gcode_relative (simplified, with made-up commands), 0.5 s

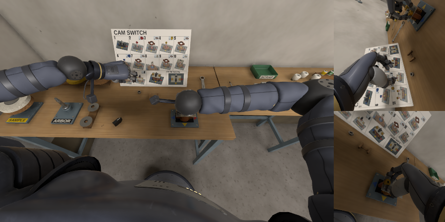R 433 36 941, 0 1 -100, 99 12 0, 11, tips 16 34 123, 26 62 125, 5 59 123, -10 43 55, -22 42 51. L 498 299 1012, 56 10 -82, -40 90 -16, 29, tips 15 -24 125, 24 -68 125, 7 -69 125, -10 -40 66, -21 -39 59. Head 14 56. Camera 119 16 1396, 54 13 -83, 24 -97 0

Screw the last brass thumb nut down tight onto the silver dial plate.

T1 G91 G1 X-0.3 Y0.2 Z-0.9 A-0.2 B-0.1 C-22.1 S0.0
T1 M100 (middle) 0.0 2.1 2.2
T2 G91 G1 X-0.2 Y0.3 Z0.0 A0.0 B0.0 C0.0 S29.3
